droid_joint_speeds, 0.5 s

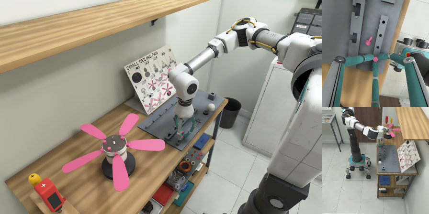R joints 89 43 -113 109 -100 67 86, 418 -132 837, 0 0 -100, -95 31 0, 11, tips 0 -11 199, 11 6 199, -10 6 200. Torso joints 407. Base. Camera 95 470 1544, 47 -63 -61, -80 -60 0

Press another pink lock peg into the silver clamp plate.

[0.00, 0.00, 0.00, 0.00, 0.00, 0.00, 0.00, 1.00, 0.000, 0.016, -0.008, -0.022, -0.011, -0.012, 0.023, -0.013, -0.012, 0.000, 0.000, 0.000, 0.000]
